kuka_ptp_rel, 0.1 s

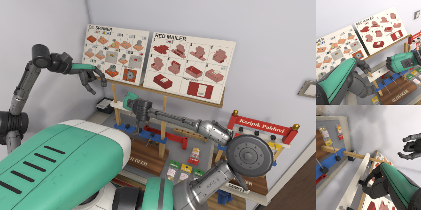R joints -9 135 55 130 80 -38 3, 469 -54 382, 83 -19 -52, 24 97 3, 5, tips 16 32 124, 16 59 126, 6 45 63, -10 43 56, -22 42 51. L joints 114 44 -44 102 96 -96 47, 421 100 487, 3 -35 -94, -91 37 -17, 43, tips 15 -18 125, 24 -76 126, 7 -76 126, -10 -40 66, -21 -39 59. Torso joints 230. Base. Camera -146 -213 841, 80 8 -59, 12 -99 3

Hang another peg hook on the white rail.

R: GRIP(0.0)
L: GRIP(43.3)
